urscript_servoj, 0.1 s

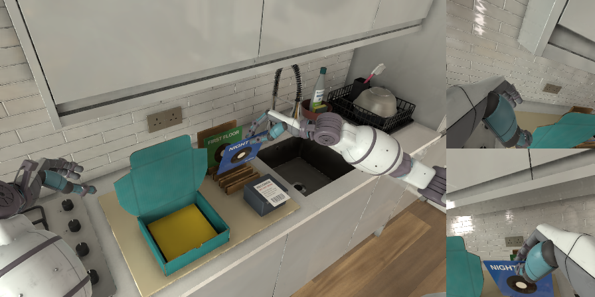R joints 73 37 -46 108 39 -43 68, 812 6 250, 29 72 -63, 92 -2 40, 0, tips 22 47 153, 30 66 154, 6 67 154. L joints 66 45 10 75 74 -86 23, 798 556 299, 17 -75 -64, -98 -22 0, 70, tips 21 -13 154, 30 -103 155, 6 -104 155. Torso joints 490. Camera 128 511 837, 69 -39 -60, -48 -88 2
servoj([1.2813, 0.6468, -0.8089, 1.8934, 0.6826, -0.7568, 1.1891]) # right
rq_move(255) # right
set_thumb([0.022, 0.047, 0.153]) # right
set_index([0.030, 0.066, 0.154]) # right
set_middle([0.006, 0.067, 0.154]) # right
servoj([1.1509, 0.7909, 0.1724, 1.3164, 1.2938, -1.5007, 0.4054]) # left
rq_move(104) # left
set_thumb([0.021, -0.013, 0.154]) # left
set_index([0.030, -0.103, 0.155]) # left
set_middle([0.006, -0.104, 0.155]) # left
set_torso([0.490])

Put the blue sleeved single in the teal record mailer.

servoj([1.1645, 0.6484, -0.7540, 2.0457, 0.5034, -0.7433, 1.2479]) # right
rq_move(254) # right
set_thumb([0.024, 0.067, 0.146]) # right
set_index([0.029, 0.053, 0.149]) # right
set_middle([0.006, 0.062, 0.151]) # right
servoj([1.1511, 0.7909, 0.1715, 1.3141, 1.2929, -1.5001, 0.4037]) # left
set_index([0.030, -0.104, 0.155]) # left
set_middle([0.006, -0.104, 0.154]) # left
